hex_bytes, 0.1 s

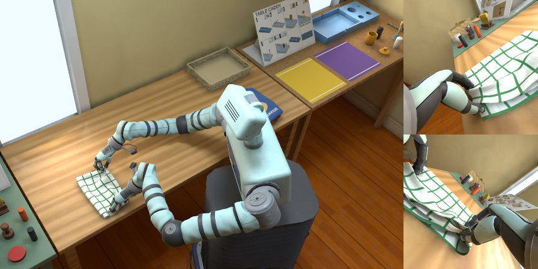R -341 1456 1131, -21 97 -15, -77 -26 -58, 2, tips 14 26 106, 22 39 104, 4 42 106. L -244 1475 974, -17 97 15, 73 2 68, 45, tips 13 -14 106, 18 -69 106, 4 -75 105. Base. Camera 1491, 4 73 68, 100 -6 0

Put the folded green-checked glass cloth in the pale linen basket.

800800800800800800FFF8008008008008008008008008008008008008127FA8048CE8067D47F08008397F48008387FA800800800
